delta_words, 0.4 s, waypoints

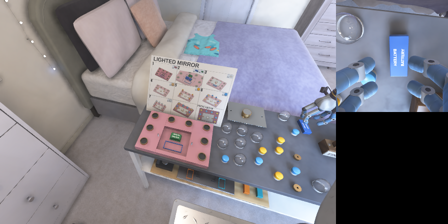R 701 594 454, 0 100 0, 99 0 -16, 41, tips 19 -29 146, 18 28 146, -18 29 146, -18 -28 146. Base. Camera 672, 0 76 64, 100 0 0

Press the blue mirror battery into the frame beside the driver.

R right 17 down 4 away 2 cw 1 open 1t500500500i500500499m500500500r500500500 B500500500
